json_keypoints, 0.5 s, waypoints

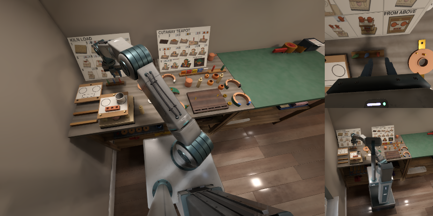R 655 361 936, 16 0 -99, 1 -100 0, 35. Base. Camera -9 139 1493, 51 -9 -86, -17 -99 0
{"arm": {"points": [635.5, 360.8, 1054.2, 654.5, 388.3, 935.7, 655.2, 333.6, 935.8]}, "base": [0.0, 0.0, 0.000]}

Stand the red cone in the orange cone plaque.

{"arm": {"points": [642.8, 363.0, 1042.6, 662.8, 390.5, 924.3, 663.3, 335.7, 924.4]}}
